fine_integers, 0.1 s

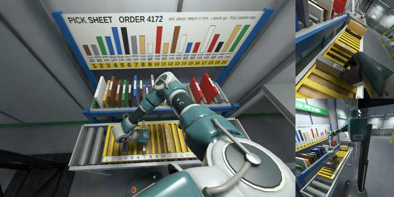R 350 -120 871, 16 -10 -98, -41 -91 3, 4, tips 15 33 124, 16 59 126, 7 45 63, -11 43 56, -22 41 51. Base. Head -26 52. Camera 121 -35 1578, 55 -27 -79, -44 -90 0
35004,-11961,87085,29923,-6375,2738,445,1498,3273,12400,1557,5898,12576,660,4539,6309,-1053,4271,5620,-2187,4137,5096,0,0,0,-4547,9091

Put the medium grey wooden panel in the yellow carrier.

35036,-11904,86866,29933,-6370,2718,469,1503,3212,12385,1561,6003,12576,656,4544,6305,-1075,4297,5592,-2145,4135,5090,-6,-5,0,-4519,9071
